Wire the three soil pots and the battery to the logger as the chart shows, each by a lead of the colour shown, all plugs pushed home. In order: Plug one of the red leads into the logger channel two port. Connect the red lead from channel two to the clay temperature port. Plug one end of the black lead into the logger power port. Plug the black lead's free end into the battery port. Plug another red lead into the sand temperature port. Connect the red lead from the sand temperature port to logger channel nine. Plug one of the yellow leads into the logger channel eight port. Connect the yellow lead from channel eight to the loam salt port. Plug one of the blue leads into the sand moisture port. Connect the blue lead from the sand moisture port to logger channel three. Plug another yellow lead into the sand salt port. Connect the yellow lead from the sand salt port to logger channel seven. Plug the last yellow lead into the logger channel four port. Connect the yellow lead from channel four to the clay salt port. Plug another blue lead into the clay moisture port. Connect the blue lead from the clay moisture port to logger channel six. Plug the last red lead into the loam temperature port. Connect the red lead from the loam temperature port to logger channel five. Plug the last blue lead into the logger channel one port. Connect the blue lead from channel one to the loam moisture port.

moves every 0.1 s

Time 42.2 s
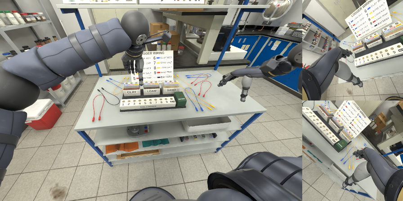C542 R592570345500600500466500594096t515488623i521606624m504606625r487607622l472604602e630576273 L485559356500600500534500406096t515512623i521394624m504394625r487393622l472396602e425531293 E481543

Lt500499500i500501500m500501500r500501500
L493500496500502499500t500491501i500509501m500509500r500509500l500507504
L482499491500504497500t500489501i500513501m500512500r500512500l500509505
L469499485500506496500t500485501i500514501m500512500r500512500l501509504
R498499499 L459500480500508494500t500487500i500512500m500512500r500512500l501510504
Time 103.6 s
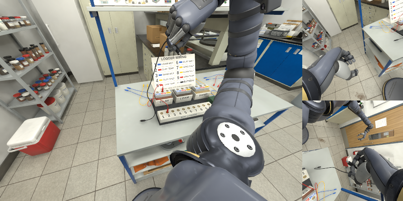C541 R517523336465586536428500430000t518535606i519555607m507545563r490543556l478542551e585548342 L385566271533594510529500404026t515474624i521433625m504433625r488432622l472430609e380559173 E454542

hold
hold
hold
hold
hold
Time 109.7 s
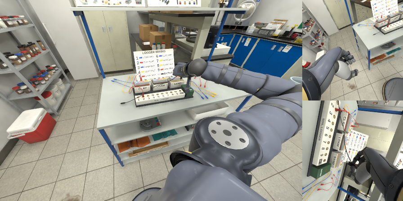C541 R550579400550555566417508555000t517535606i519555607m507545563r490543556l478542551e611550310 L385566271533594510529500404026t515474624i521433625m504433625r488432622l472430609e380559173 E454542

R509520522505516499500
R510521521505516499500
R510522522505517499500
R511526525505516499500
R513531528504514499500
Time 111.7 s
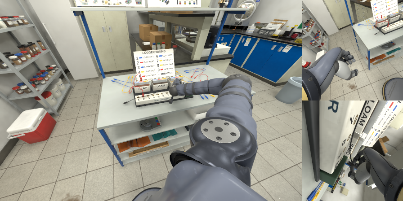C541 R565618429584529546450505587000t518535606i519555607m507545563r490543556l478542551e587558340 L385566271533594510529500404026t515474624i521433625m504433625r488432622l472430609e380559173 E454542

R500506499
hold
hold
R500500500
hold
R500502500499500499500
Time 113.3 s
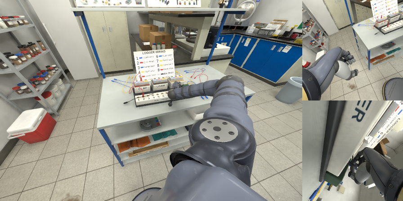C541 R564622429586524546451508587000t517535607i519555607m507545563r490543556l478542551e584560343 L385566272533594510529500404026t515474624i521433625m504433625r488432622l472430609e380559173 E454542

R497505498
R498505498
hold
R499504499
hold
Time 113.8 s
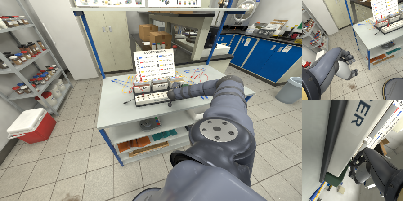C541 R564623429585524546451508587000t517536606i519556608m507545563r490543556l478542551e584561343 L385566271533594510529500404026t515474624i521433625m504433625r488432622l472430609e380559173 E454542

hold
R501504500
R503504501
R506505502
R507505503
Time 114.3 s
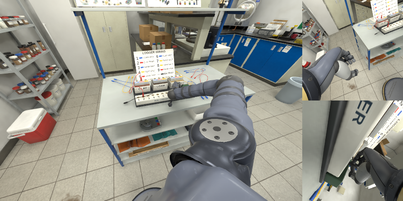C541 R565623430585524546451508587000t517536606i519556608m507545563r490543556l478542551e584561343 L385566272533594510529500404026t515474624i521433625m504433625r488432622l472430609e380559173 E454542

R506505502
R505504501
R504500501
R504495501
R503488501499501503500
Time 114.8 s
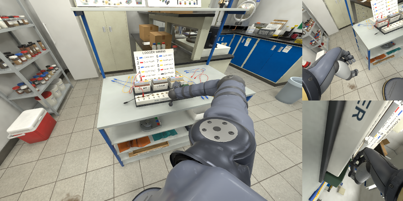C541 R565622429585525546450509586000t518536606i519556608m507545563r490543556l478542551e585560342 L385566271533594510529500404026t515474624i521433625m504433625r488432622l472430609e380559173 E454542

R502481501499501507500
R500479499499500511500
R498481498498500513500
R498484499498500511500
R499488500498500508500
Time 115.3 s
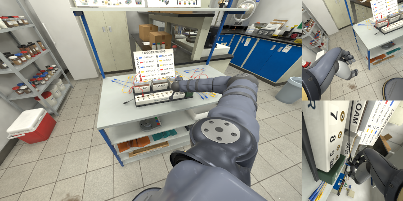C541 R565613429579542544450503587000t518536606i519556608m507545563r490543556l478542551e591556337 L385566271533594510529500404026t515474624i521433625m504433625r488432622l472430609e380559173 E454542

R500493500499501506500
R500495500500501504500
hold
hold
hold
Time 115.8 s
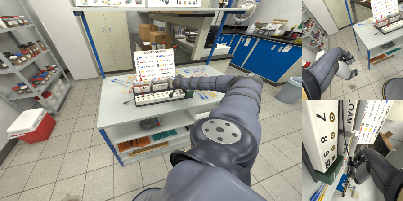C541 R565611429577547543451500587000t518536606i519556608m507545563r490543556l478542551e593555336 L385566271533594510529500404026t515474624i521433625m504433625r488432622l472430609e380559173 E454542

R500505500501499496500
R500511500502499491500
R500515500503500488500
R499516501503500487500
R499514501503499489500
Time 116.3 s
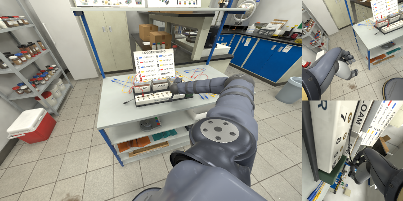C541 R565615429582534545451504587000t518536606i519556608m507545563r490543556l478542551e588558340 L385566271533594510529500404026t515474624i521433625m504433625r488432622l472430609e380559173 E454542

R500510501502499491500
R501506500501500495500
hold
hold
hold
R500503500
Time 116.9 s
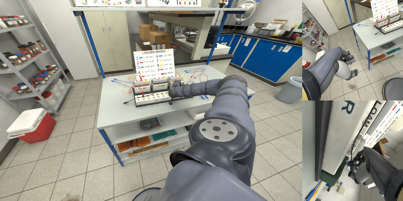C541 R565619430585524547451507587000t518536606i519556608m507545563r490543556l478542551e586559342 L385566271533594510529500404026t515474624i521433625m504433625r488432622l472430609e380559173 E454542

R500506500499500499500
R500506500
R500504500
R500503499
R500503499
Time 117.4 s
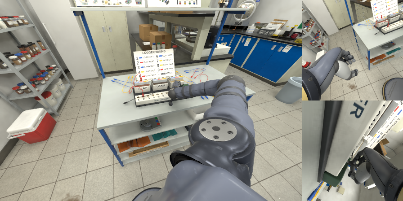C541 R565621430585524546451508587000t518536606i519556608m507545563r490543556l478542551e585560342 L385566271533594510529500404026t515474624i521433625m504433625r488432622l472430609e380559173 E454542

R500503500
R500504500
R498504499
R496503498
R496503498
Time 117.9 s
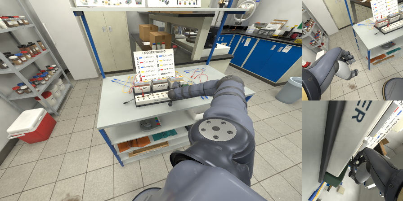C541 R564622429585524546451508587000t517536606i519556608m507545563r490543556l478542551e584561343 L385566271533594510529500404026t515474624i521433625m504433625r488432622l472430609e380559173 E454542

hold
R499503499
hold
hold
hold
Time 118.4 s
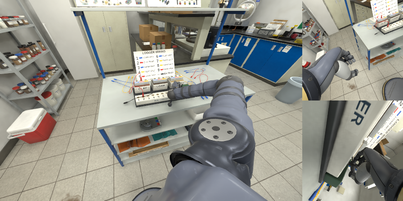C541 R564622429585524546451508587000t516536606i519556608m507545563r490543556l478542551e584561343 L385566271533594510529500404026t515474624i521433625m504433625r488432622l472430609e380559173 E454542

R499505499
R499506498
R500508498
R501509499499500500500
R501510499
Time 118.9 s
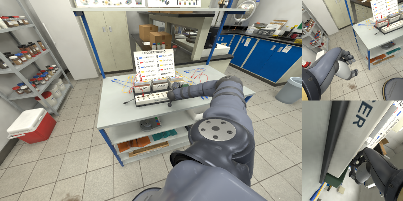C541 R564623429585524546451507587000t516536605i519556608m507545563r490543556l478542551e583561344 L385566272533594510529500404026t515474624i521433625m504433625r488432622l472430609e380559173 E454542

R500511499
R501511500
R502511500
R502511499
R502512497
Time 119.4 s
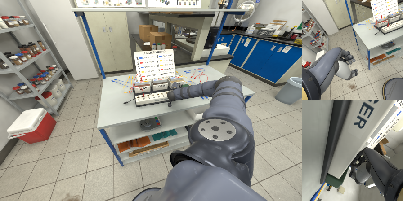C541 R564624430585524546451507587000t514537605i519556608m507545563r490543556l478542551e583562344 L385567272533594510529500404026t515474624i521433625m504433625r488432622l472430609e380559174 E454542

R501512497
R499513497
R499510499
R499511501
R500511501
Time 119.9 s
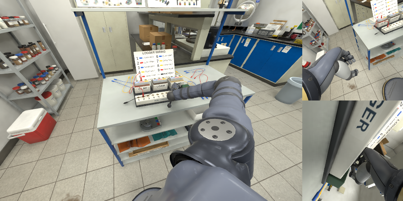C541 R563625429585524546451507587000t515536605i519556608m507545563r490543556l478542551e583562345 L385566272533594510529500404026t515474624i521433625m504433625r488432622l472430609e380559174 E454542

R502512501
hold
hold
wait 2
R502507501t505516491i504484489m500500501l500500501
R502503501t504507496i502493495m500499505r500499504l500500503
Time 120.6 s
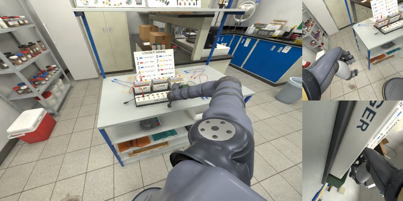C541 R563625429585524546451507587000t515536605i519556608m507545563r490543556l478542551e583562344 L385566272533594510529500404026t515474624i521433625m504433625r488432622l472430609e380559173 E454542

R501502501t503497500i500504499m500501507r500498508l501498506
Rt502493502i499508500m500499510r500498505l501498507
Rt502493502i498509500
R500500500t501494501i498508500r500500502l500499503
R496497497t501499500i499505500r500500502
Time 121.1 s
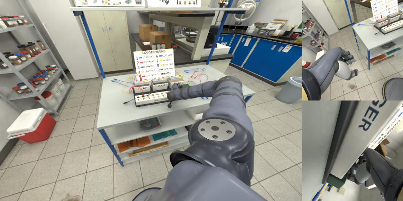C541 R563625428585524546451508587012t518528607i517566607m507543574r490541563l478539559e583562343 L385566271533594510529500404026t515474624i521433625m504433625r488432622l472430609e380559173 E454542

R491494495r500500502
R487492493t500501500r500500502
R483489491500500501500i500498500
R482482491499501502500i500497500
R481474491499501502500t499497500i500501500
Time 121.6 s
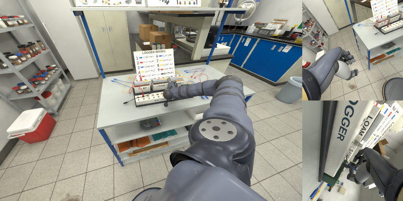C541 R555618424585526546451508587011t518529607i517566608m507543574r490541566l478539559e583561343 L385566271533594510529500404026t515474624i521433625m504433625r488432622l472430609e380559173 E454542

R482463493499500503500
R484454495498500505500
R485451496497501507500
R484452497497501508500
R476457496496500510500
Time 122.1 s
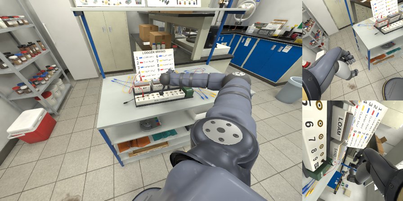C541 R545593421581539544451506587015t517526607i517568608m507543574r490541566l478539559e587556341 L385566271533594510529500404026t515474624i521433625m504433625r488432622l472430609e380559173 E454542

R468463495495500512500
R461471494494501514500
R457478494493501516500
R455484494493500516500e476496516
R455488493493500516500e475496515
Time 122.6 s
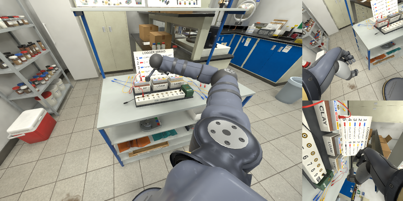C541 R524582417568563538449503586015t517526607i517568608m507543574r490541566l478539559e577556347 L385567271533594510529500404026t515474624i521433625m504433625r488432622l472430609e380559173 E454542

R455492493493501516500e476497514
R455495493493500516500
R454497493493500516500
R454499493492500515500
R455502493492500515500
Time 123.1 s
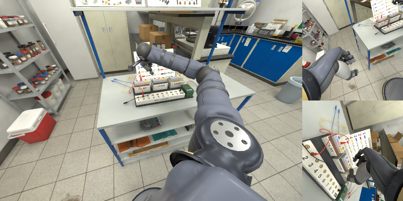C541 R495580412543587525449501586015t517526607i517568608m507543574r490541566l478539559e562554354 L385566271533594510529500404026t515474624i521433625m504433625r488432622l472430609e380559173 E454542

R456505494492500516500
R456509494492499516500
R456513493492499515500
R458520494492499514500e481506504
R462526495493499513500
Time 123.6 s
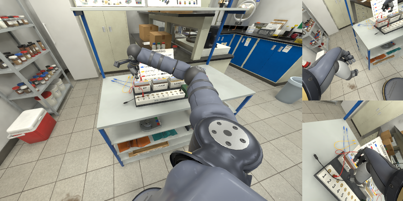C541 R472586408519597511448501585015t517526607i517568608m507543574r490541566l478539559e550557357 L385566271533594510529500404026t515474624i521433625m504433625r488432622l472430609e380559173 E454542

R469533496494500511500
R475541496495500509500
R481546497496500507500
R487548498498500505500
R490549498499499504500
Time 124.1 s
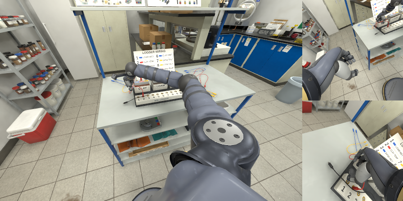C541 R458612406504600502448500585015t517526607i517568608m507543574r490541566l478539559e545566356 L385566271533594510529500404026t515474624i521433625m504433625r488432622l472430609e380559173 E454542

R492548498498499503500e497516497
R494541499499500503500e497514497
R495532499499500502500e495511498
R497522499
R498512500500500501500
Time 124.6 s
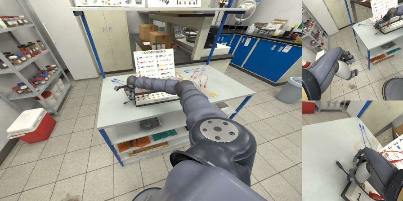C541 R455631405501600499447501585015t517526607i517568608m507543574r490541566l478539559e543574355 L385566271533594510529500404026t515474624i521433625m504433625r488432622l472430609e380559173 E454542

R499506500
hold
hold
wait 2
R499501498500504500500
R497503496500508500500
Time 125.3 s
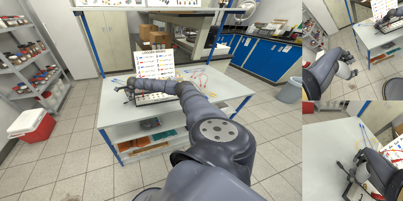C541 R454632405500600499448500585015t517526607i517568608m507543574r490541566l478539559e542575355 L385566271533594510529500404026t515474624i521433625m504433625r488432622l472430609e380559173 E454542

R494505494501510500500
R493507494501513500500
R493508493500514500500
R494507493500513499500
R495506494500511499500
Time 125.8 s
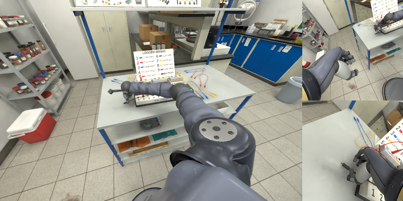C541 R451635401500600500471500596015t517526607i517568608m507543574r490541566l478539559e536578354 L385566271533594510529500404026t515474624i521433625m504433625r488432622l472430609e380559173 E454542

R496506496500509500500
R498509498500505500500
R500513499
R500513500
R500509500
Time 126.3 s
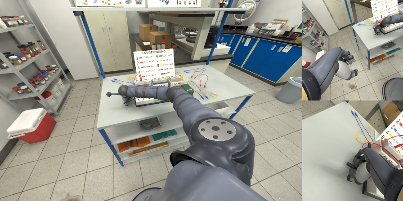C541 R450641400500600500479500598015t517526607i517568608m507543574r490541566l478539559e532581353 L385566271533594510529500404026t515474624i521433625m504433625r488432622l472430609e380559173 E454542

R500505500
R500503500
hold
hold
hold
R501502500t501505500i501495501
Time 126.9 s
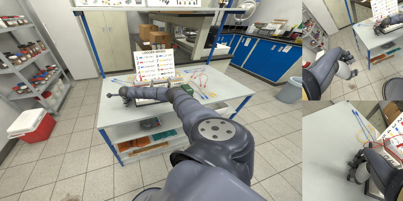C541 R450643400500600500479500598015t517526607i517568607m507543574r490541566l478539559e532582353 L385566271533594510529500404026t515474624i521433625m504433625r488432622l472430609e380559173 E454542

R501503500
R501503500500499500500
Ri500495500
Ri500495500
Rt500502500i500495500
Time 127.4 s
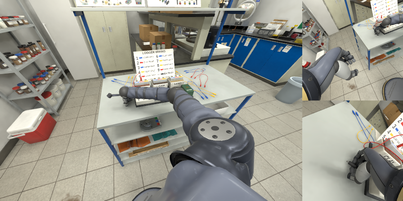C541 R450643401500600500478500598006t518531607i518560607m507543574r490541566l478539559e533582353 L385566271533594510529500404026t515474624i521433625m504433625r488432622l472430609e380559173 E454542

Rt500503500i501496501
Rt500504500i501496501
Rt500501500i501496501
Rt500499500i499500500
Rt500503498i500497498m500500499r500500499
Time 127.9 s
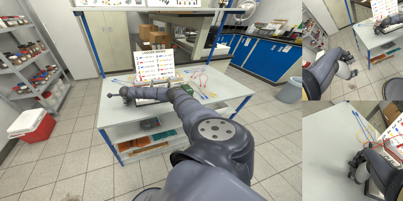C541 R450643401499600500478499598003t518532607i519556608m507543574r490541566l478539559e533582353 L385566271533594510529500404026t515474624i521433625m504433625r488432622l472430609e380559173 E454542

R501503499t501507496i501495496m500500497r500500497l501500497
Rt501510495i502493496
Rt501508496i501494497m500500497r500500497
Rt500505499i500497500m500500497r500500497l501501497
Ri500498500m500500497
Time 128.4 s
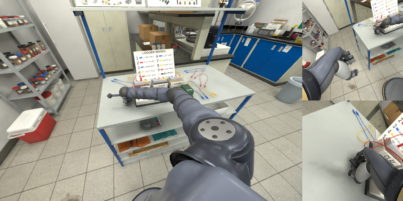C541 R450643400500600500478500598000t519539604i520550604m507544570r490541562l479539556e533582353 L385566271533594510529500404026t515474624i521433625m504433625r488432622l472430609e380559173 E454542

Rt500503499m500500497r500500497
Rt500502500i500498501m500500497r500500497l500500498
Ri500499501
Rt499497502i499505502m500500501r500500501l500500501
Rt499492501i498513502m500500505r500499503l500500503
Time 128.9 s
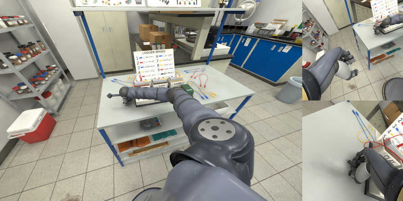C541 R450643400500600500478500598000t518538605i520552606m507544567r491540559l479540554e533582353 L385566271533594510529500404026t515474624i521433625m504433625r488432622l472430609e380559173 E454542

Rt499490502i497517502r500500506l500499503
Rt499490501i497516501m500500502
Rt500490502i498512501m499500502l500500502
Rt500491502i499508501m499500503r500500502l500500502
Rt500493500
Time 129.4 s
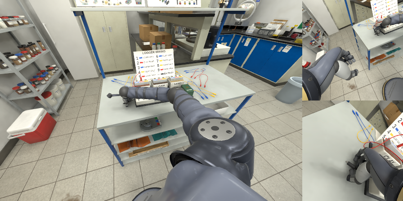C541 R450643400500600500478500598017t517525607i517570607m506544572r491540565l479539557e533582353 L385566271533594510529500404026t515474624i521433625m504433625r488432622l472430609e380559173 E454542

Rt500499500i500501501m500500502l500500502
Rt500507498i501494499m500500499r499500499l501500500
Rt501514496i502488496m500500497r500500497l501501498
Rt502519493i503484493
Rt501512496i501490496m500500497r500500497l501500497
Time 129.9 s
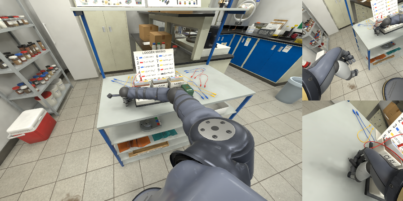C541 R450643400500600500478500598000t519538602i519558602m506544571r491540563l479540556e533582353 L385566271533594510529500404026t515474624i521433625m504433625r488432622l472430609e380559173 E454542

Rt499490504i498508505m500500503r500500502l500499502
Rt498482506i498511506m500500503r500500502
Rl500500503
Rt499493502i499505502m500500501r500500502
Rt500497501i499503502l500500501
Ri499503501
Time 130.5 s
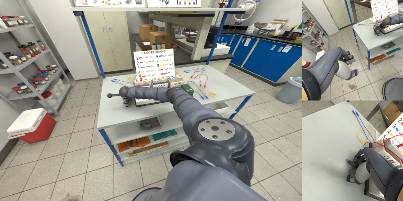C541 R450643400500600500478500598017t517524607i517567607m506544574r491540566l479539559e533582353 L385566271533594510529500404026t515474624i521433625m504433625r488432622l472430609e380559173 E454542

R501502500t500499500
R501499500i499503501
R501494500
R500488501t500502500e501492503
R500482500i500499500
